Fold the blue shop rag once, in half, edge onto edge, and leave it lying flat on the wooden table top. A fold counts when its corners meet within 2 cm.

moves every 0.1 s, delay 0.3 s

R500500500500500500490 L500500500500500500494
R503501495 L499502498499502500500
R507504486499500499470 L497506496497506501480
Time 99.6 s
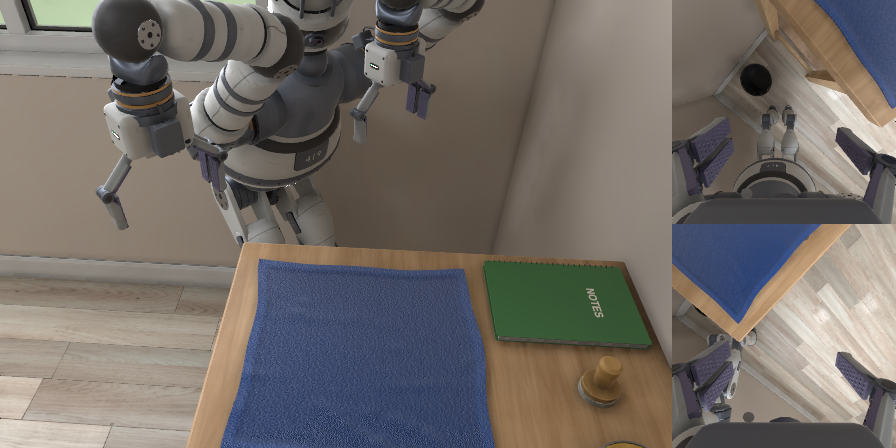C541 R444614394500600500424500435120e475585447 L520623454500600500424500435120e553589508

R512509475498500497500 L494510493496510502500
R517514466497500496460 L491514490494514502475
R519518463497500496479 L489515487492516502500
R519520462497500496478e495514479 L488516486492517502484
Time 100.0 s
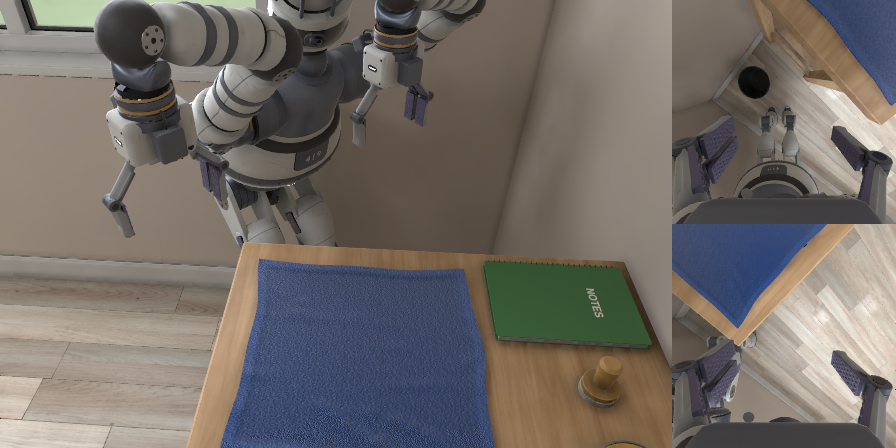C541 R445615391501600500424500435112e475586445 L519624453500600498422498438112e553589508

R518521463496500495500e495515479 L487515485492517502500
R517521465496500495485 L486515484491517501484
R516521467496500496500 L486514484491516501500
R515521469496500496500 L485514484491516500487e503512491
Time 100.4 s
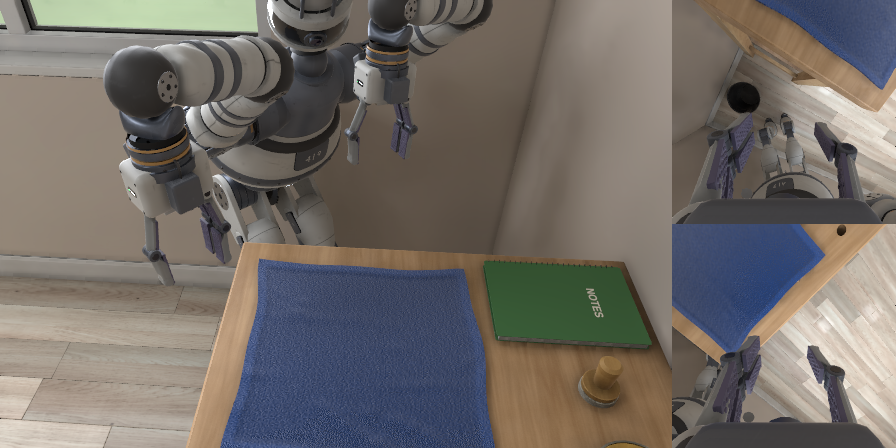C541 R453623375506600496424502435053e472590437 L514631448495599488409490460074e556592507

R514522470496500496500 L483514482491516500500
R512521472496500496500 L482513481491516499500
R511520474497500496500 L481512481490516499500
R510520475497500496500 L480512480490516499500
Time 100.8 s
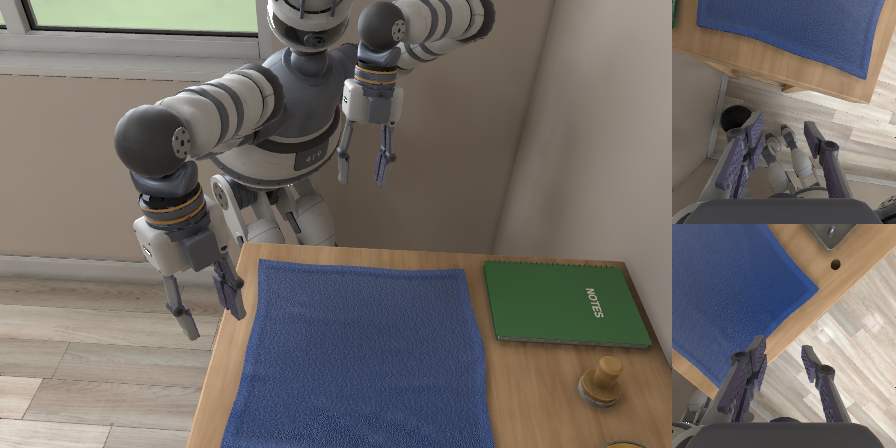C541 R459631363511599492424503435045e468596429 L509637442490597478403486482051e557596504

R510519477497500497500 L479512479490516498500e493511487
R508518479497500497500 L478512478489516497500e492511487
R507517481497500497500 L477511477489515497500e490511487
R506516483497500497500 L476510476489514497500
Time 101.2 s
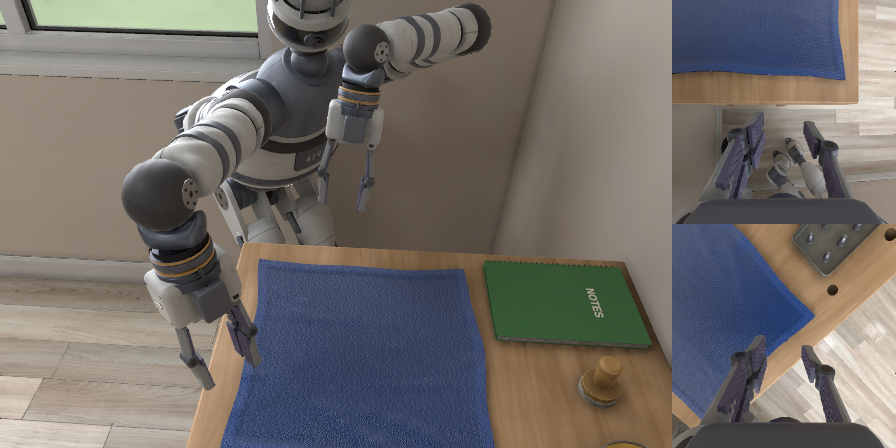C541 R464640350517598488424505435045e464602422 L499643432485593467401488511050e555600499

R506515485498500497500 L474510475489515497500
R504513487498500498500 L473509474489515496500
R503511490498500498500 L473509474489514496500
R502509492 L473508474489513496500e480512487
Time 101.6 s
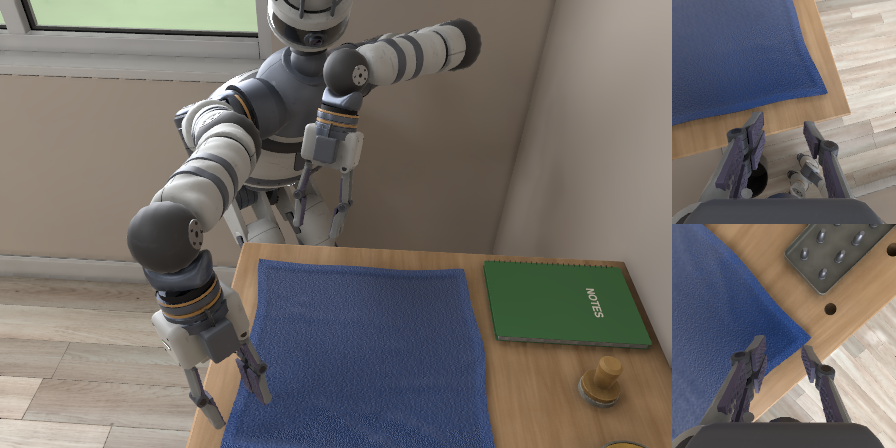C541 R467648343520597485425506434045e460607417 L489647422481588457406496534050e551605493

R501505495 L478506479490510496500e483511489
R500503497 L485504485493506497500
L492502492496503499500
hold
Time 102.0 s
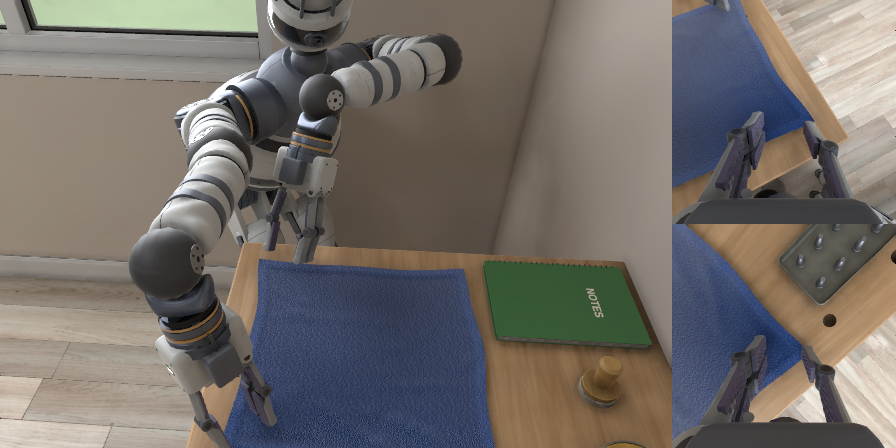C541 R468652339522596484425506434045e457612414 L478651412476583449415508552050e542609487

L500500499499500500500
hold
hold
R500501500 L500501499
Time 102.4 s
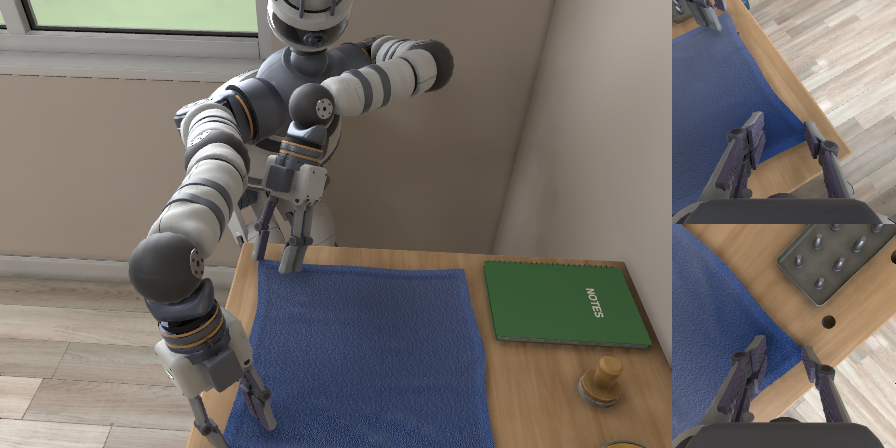C541 R468652338522596483425506434045e456612414 L474652409475580446418512556050e538611486

R500503501500500499500 L499503499
R500505501 L499505499
R500505500 L500505499
R500506500 L500505500
R500507500 L500506500
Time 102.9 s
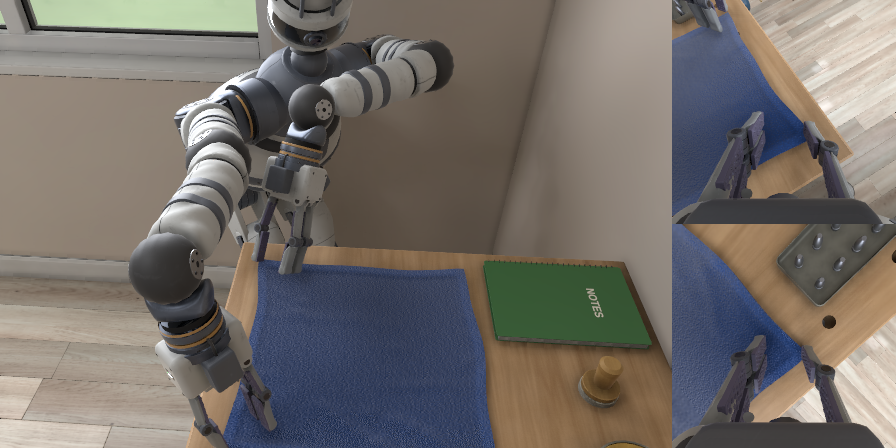C541 R468653339523596483425506434045e457612414 L474652409475580446418512555050e538611485

R500500500 L500500500
hold
hold
hold
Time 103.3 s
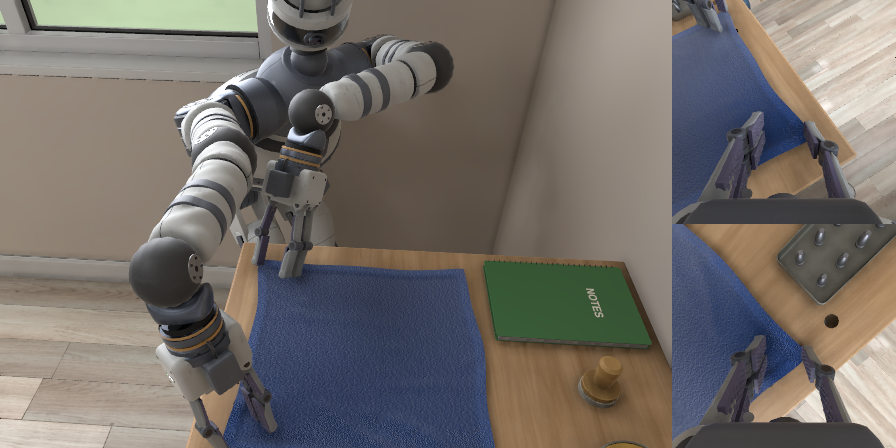C541 R468654339523596483425507434045e459612415 L474654408475580445418512555051e538612485

hold
hold
R500502500499499500492 L500501500500500500491
R500503500500499500490 L500503500500500500490
R501503501501500500490 L502502499500500499490
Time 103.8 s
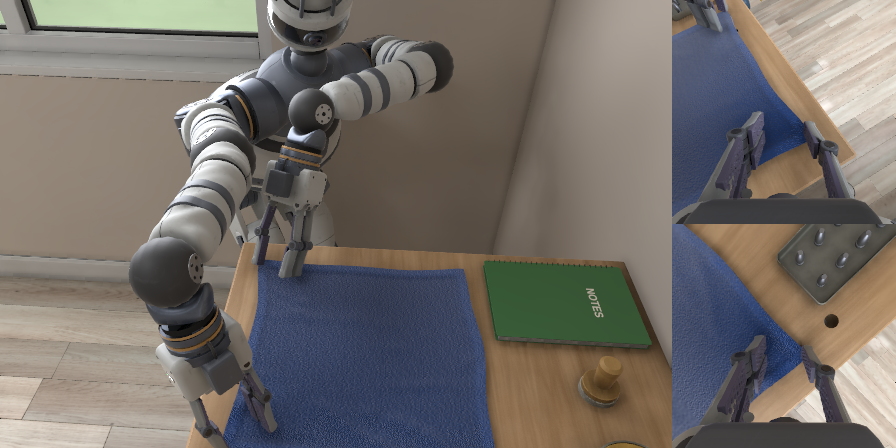C541 R468654339523596483425507434045e458612415 L474654408475580446418512555050e538612485

R502503502501500499500 L504502497499500498500
R504503503501500498490 L505502496498500496500
R504503503502500498490 L505502497497500495490
R504502503502500498490 L506502497497500494490
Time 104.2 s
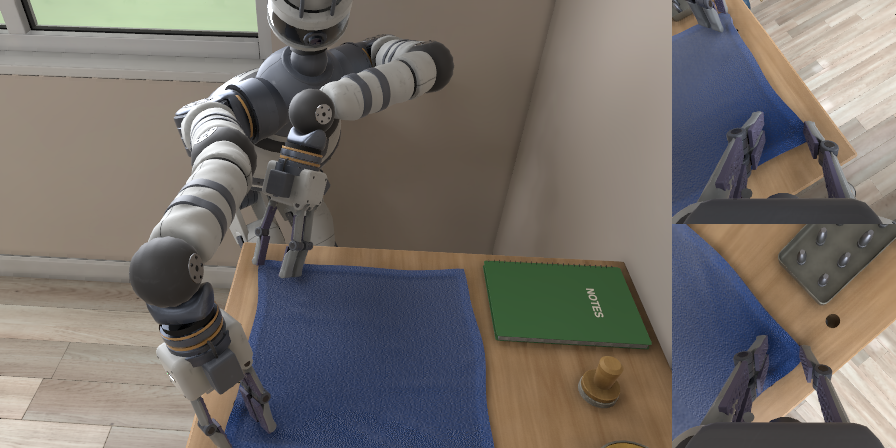C541 R469654339524596484425507434036e459612415 L475654408476580445418513555049e538612485

R504502503503500497490 L506502496496500493490
R505503502504500496490 L505502496494499490490
R504503502505500495490 L504503497492499488500
R503503502503500496490 L503503498495500491490
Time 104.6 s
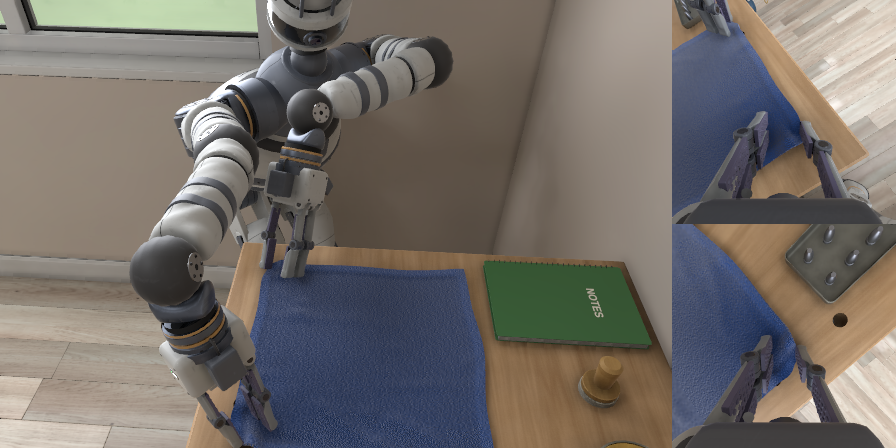C541 R470654341526595486425511434025e460611415 L476654407481579442419521555041e538610486

R501503500502500498490 L503503498498500496470
R501503499501500499490
R500502499500500500492
R501502500500500500492 L501504499
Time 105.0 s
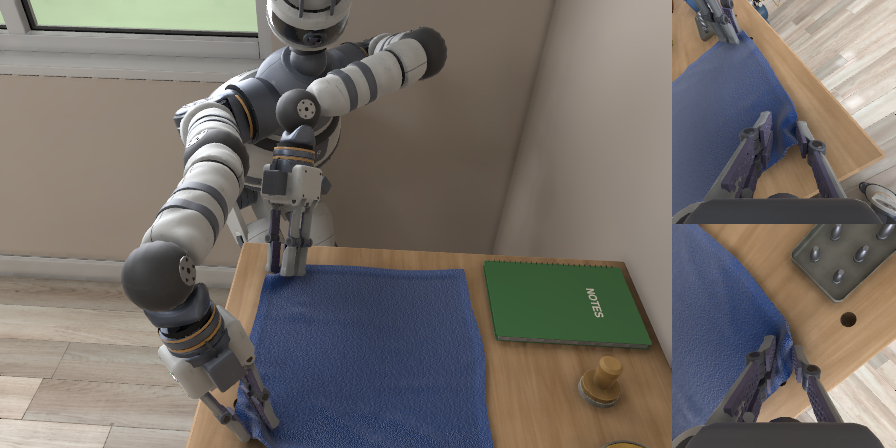C541 R471654342531595490426517435016e456612414 L477653407490575435422535552030e535606487

R501502500501500500492
hold
R500502499500500499494
hold
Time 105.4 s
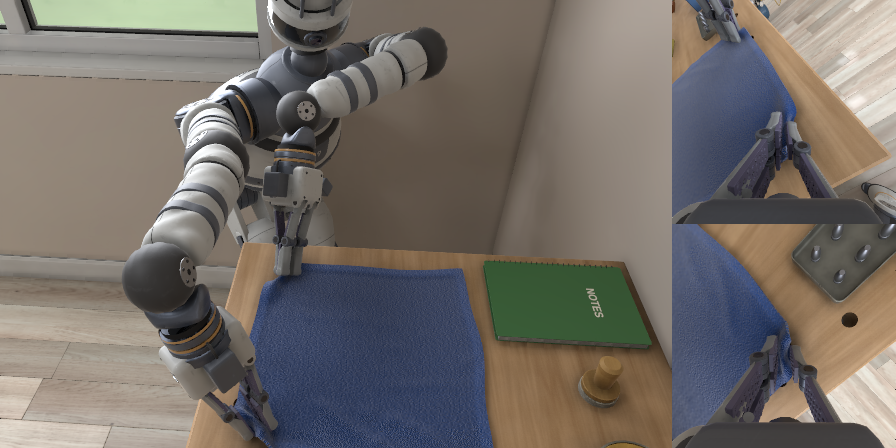C541 R471654342531595490426517435015e456613414 L478654406491575435422536552004e535606487

hold
R503496499499503500500 L503496499501498501500
R507490499499506499490 L507490499501497503500
R513480499499510498500 L514482499501494506500e511498503
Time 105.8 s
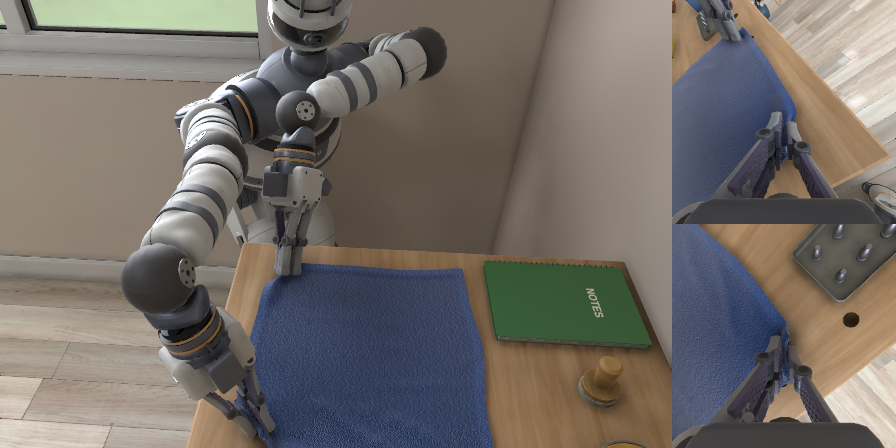C541 R471655342532594491426518435006e456613414 L478654406491575435422536552004e535606487

R518473499499515496500 L519476499501492508500e514497505
R521472499498517495500 L521474498502491509500e513495506
R521474499498518495500 L522475498502490510500e512495506
R522475499499518494500 L522476497502489510500
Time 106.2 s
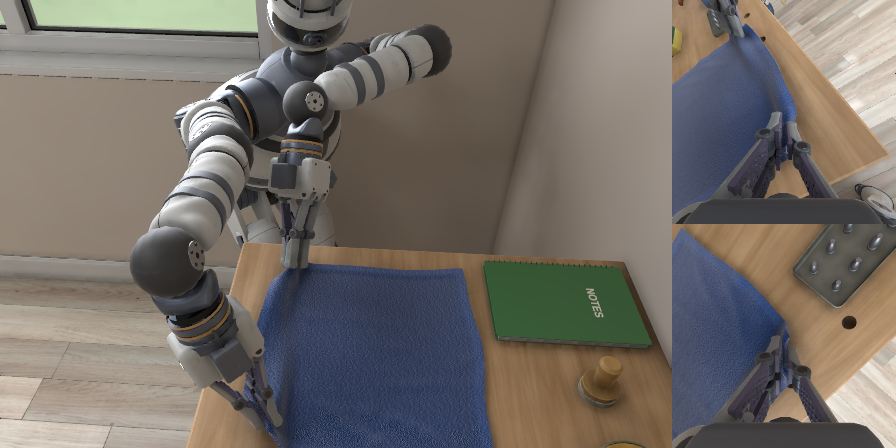C541 R475649341532594486420519444004e458610415 L482649406491576435417530547004e537605488

R522478499499518494500 L523479497503489509500
R522480499499518493500 L522482498503490508500
R522484499499518493500 L523485498503489508500
R523488499500517492500 L523488498503489508500
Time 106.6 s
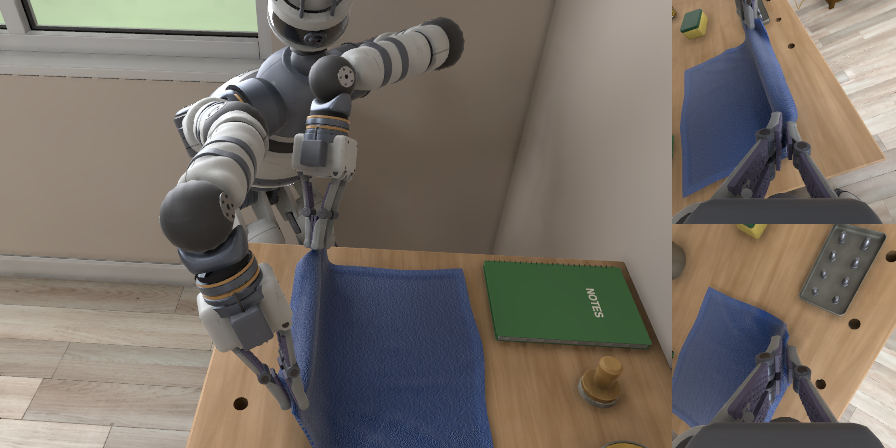C541 R484638341535591475410525466004e463605420 L491638405489576436408517535004e542603491

R523491499500517492500 L523491498504488507500
R523495499501517492500 L522495497504488507500
R523498499501517492500 L522499497505488507500
R522503499501517491500e520504510 L523503497505488506500
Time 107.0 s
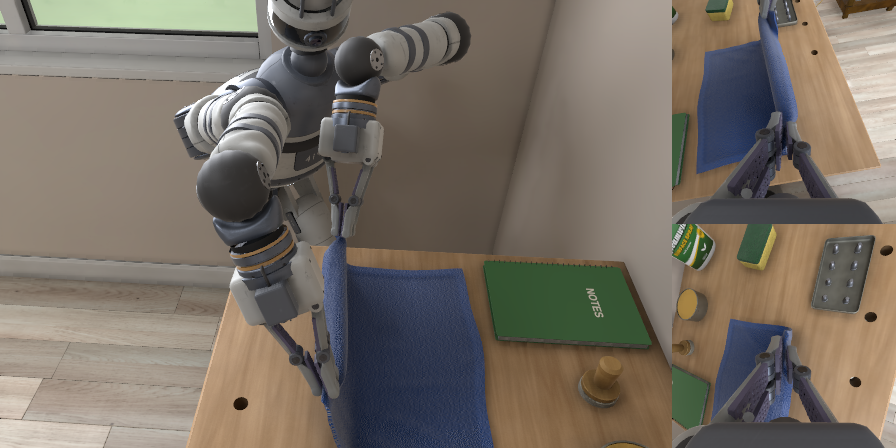C541 R494631341536587466407535489004e469602424 L501632404490578438402504521004e545602493

R523507499501517491500 L523507498505487505500
R523511499502517491500 L523510498505487504500
R523514499503516491500 L523513498506487504500e502508496
R523518499503516491500 L523517497506487504500
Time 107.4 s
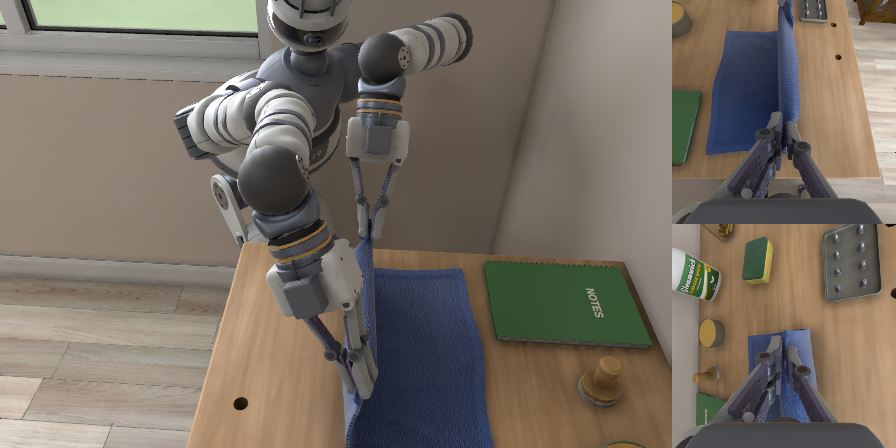C541 R503631340537583458412546513004e476602429 L511632403493582443400494503004e546602493

R523521499503516491500 L523520497506486503500
R523523499503516491500 L522523498506486502500
R523524499503516491500 L521523498506486501500
R521523499502514491500 L519522498506487501500
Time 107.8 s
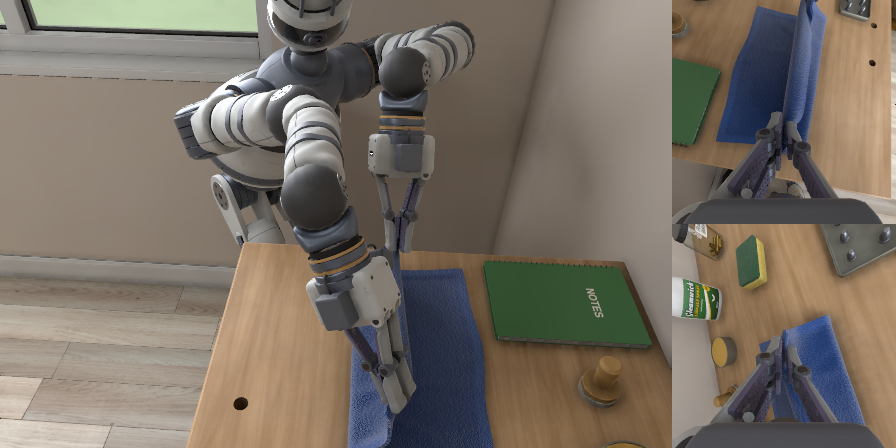C541 R514638340537580452425556535004e483605433 L520638402498586449402488484004e548605492

R517519499502511492500 L516518498505489501500
R511514500502508495500 L511513499503492500500
R507508500501505497500 L506509500
R503504500 L503504500501498499500
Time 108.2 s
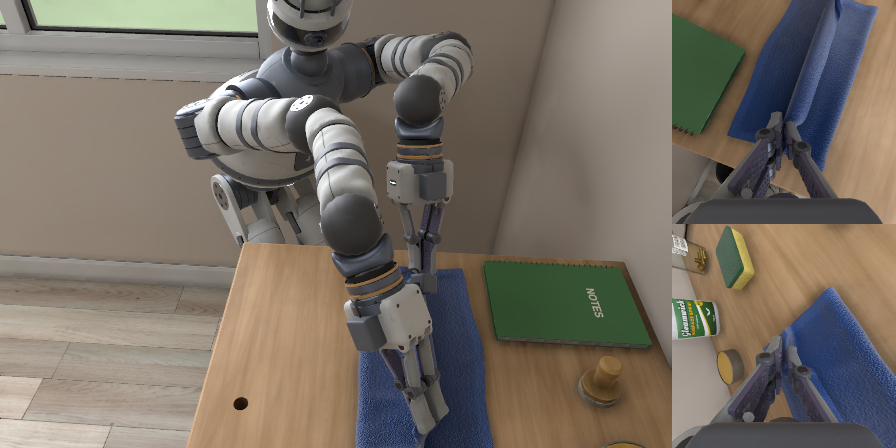C541 R522647340536577448439562550004e490611436 L528647401504590456407488466004e546609489

hold
hold
hold
R501500500500500500517 L500500501500500500518
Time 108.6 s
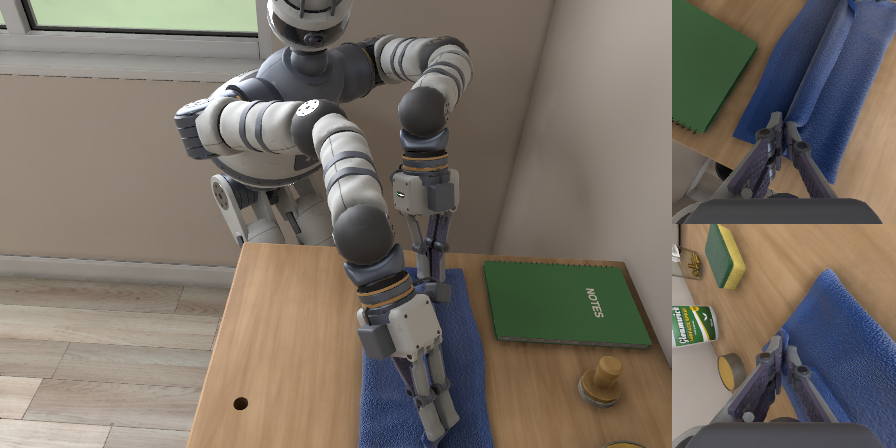C541 R525651340536576447447564556004e492613436 L532651400508591459409489459004e546611488

hold
hold
hold
hold
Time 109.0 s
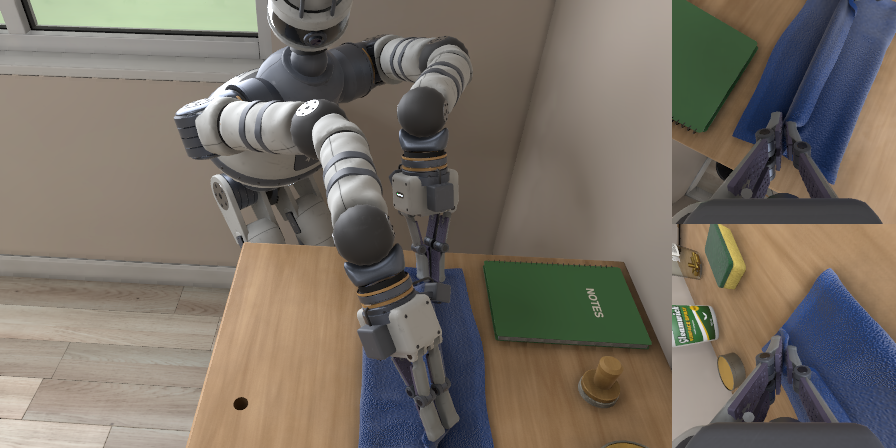C541 R525651340536576447447564555004e492613436 L532651400508591459410489459004e545611488

R500500500
R500500499 L501500500
R504500496499500499500 L506500502
R508500492497500498500 L513500506
R512500488496500497500 L518500509e520501508
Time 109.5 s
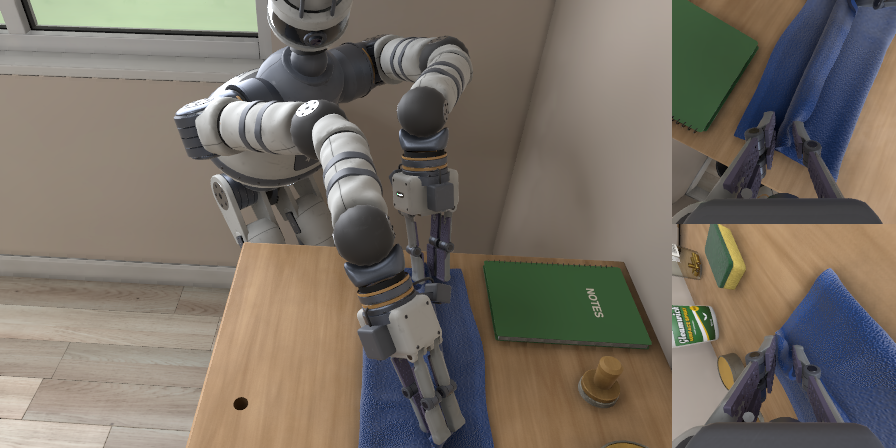C541 R525651340536576447447564556021e491613436 L532651401508591459410489459022e545611488

R513499487495500497500e497511492 L521499510
R512497488495500497500e498512491 L519497508
R509493491496500497500e496505493 L514493507
R501482500e499493502 L507483510
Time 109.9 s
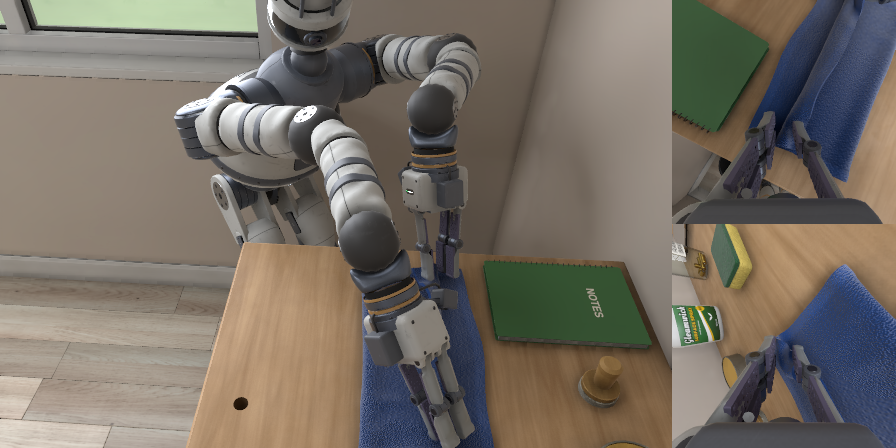C541 R528651336538574444448567553021e490615434 L536651403508591459410489459022e551610490

R494473510499500499540 L501474515500500500540
R490464518499500500540 L499465522500500500540
R487462522500500500540 L498462525500500500540
R487468521501500500540 L498468524501500500540
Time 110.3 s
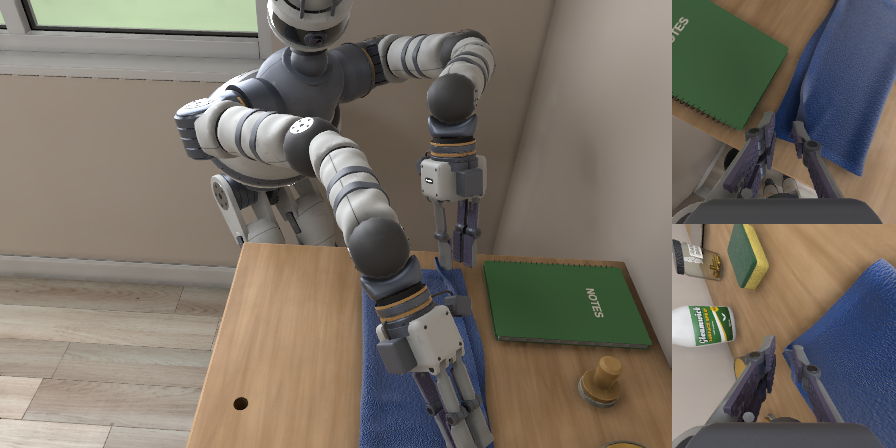C541 R531647333540570441451571550021e489617432 L542647406508591459410489459022e556609494

R488476518501500500540 L498476521501500500540
R493488510500500501540 L499487512501500501540
R498496504500500501540 L500496504500500501540
R500501500501501501540 L500501499500500500540
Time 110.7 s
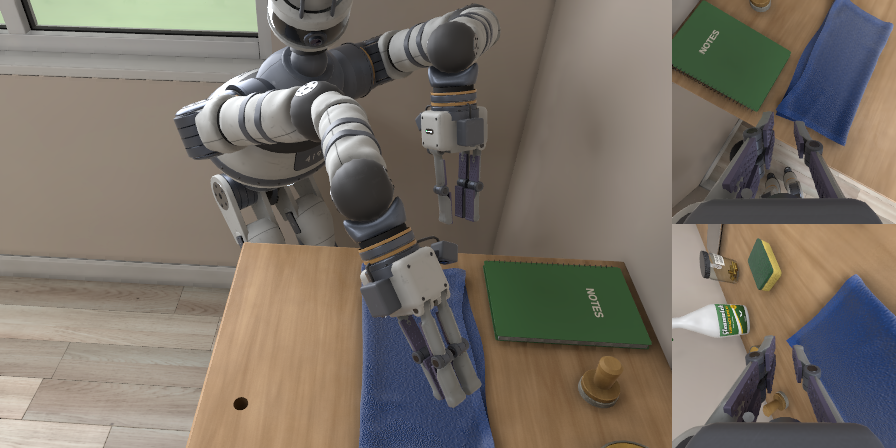C541 R527632341541569440451572549026e492607441 L542633416508591458410489459033e558600501

R500500500500500500540 L500501499500500500540
R499500500500500500540 L500500500501500500540
R500500500500500500519 L500500500501500500532
L500500500500500500500
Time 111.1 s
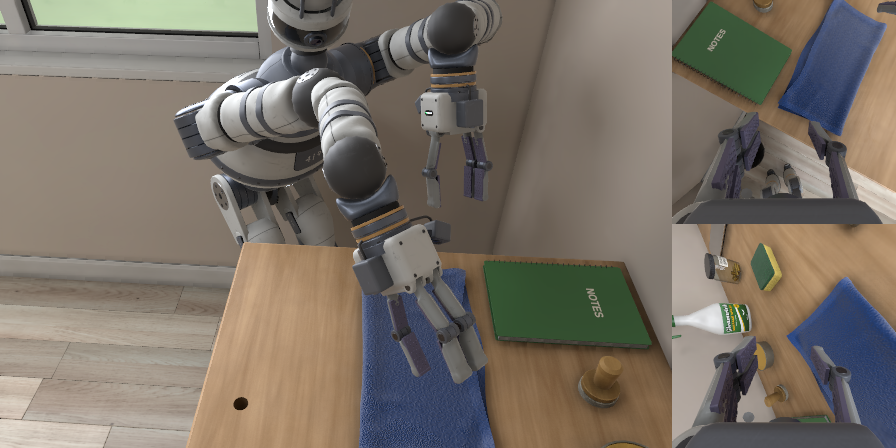C541 R525629344540569440451571550078e492604444 L542629419508591458410489459068e559598503

hold
hold
hold
hold
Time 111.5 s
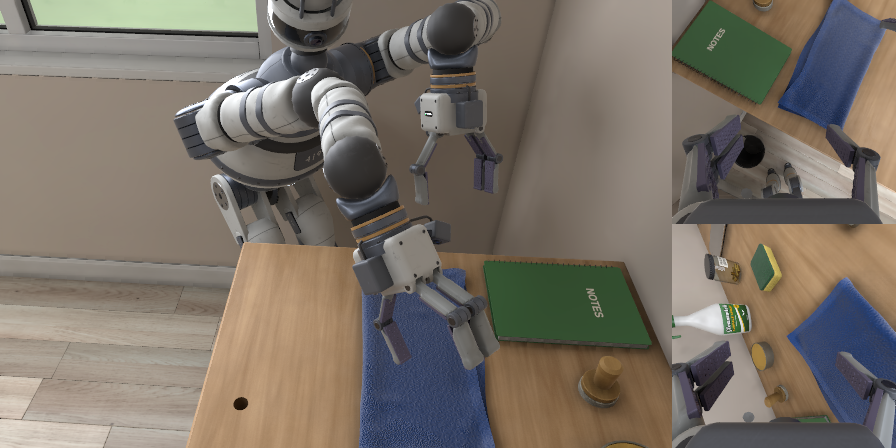C541 R525629344540569440451572550120e492604444 L541629419508591459410489459102e559598503

hold
hold
hold
hold
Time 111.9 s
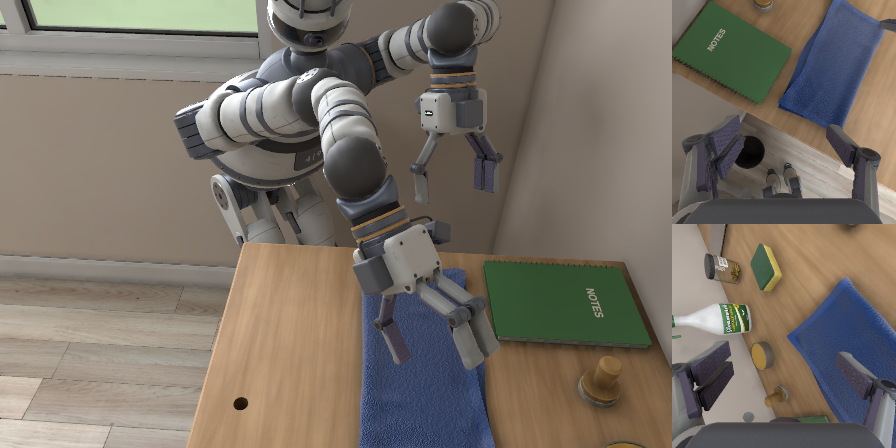C541 R525629344540569440451572550120e492604444 L542629419508591459410489459103e559598503

hold
hold
hold
hold
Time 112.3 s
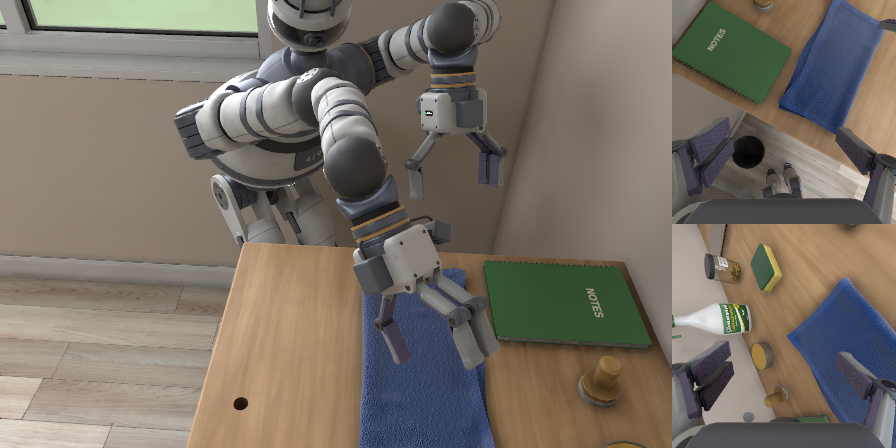C541 R525629344540569440451572550120e492604444 L542629419508591459410489459120e559598503

hold
hold
hold
hold
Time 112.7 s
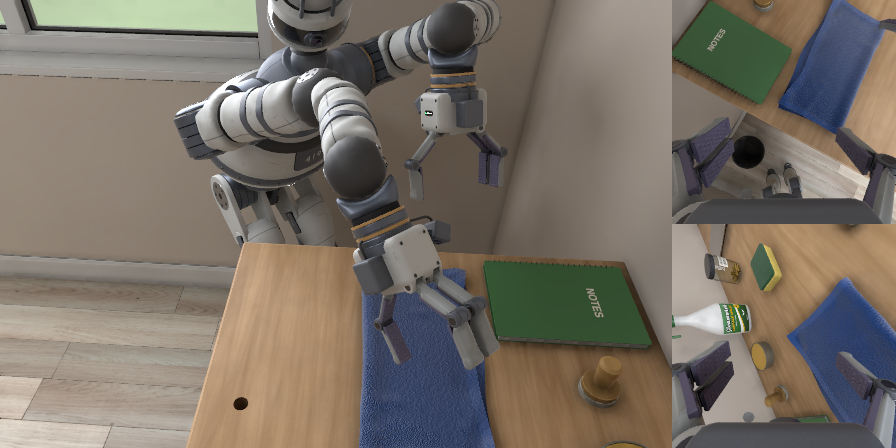C541 R525629344540569440451572550120e492604444 L542629419508591459410489459120e559598503

done
